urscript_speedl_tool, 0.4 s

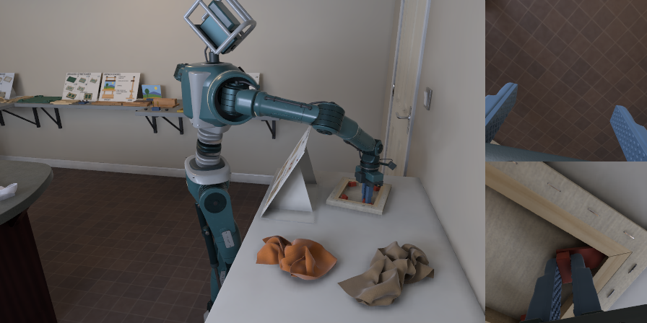R 453 626 1223, 0 100 -1, 28 -1 -96, 12. L -146 537 2104, -1 100 0, -26 0 97, 94. Base. Camera 649, -1 35 94, 100 3 0

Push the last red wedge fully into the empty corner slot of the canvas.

speedl(in_tool([0.001, 0.005, 0.000, 0.01, -0.02, 0.00]), a=5) # right
rq_move(205) # right
speedl(in_tool([0.000, 0.000, 0.000, 0.00, 0.00, 0.00]), a=5) # left
rq_move(37) # left
set_base([0.000, 0.000, 0.000])
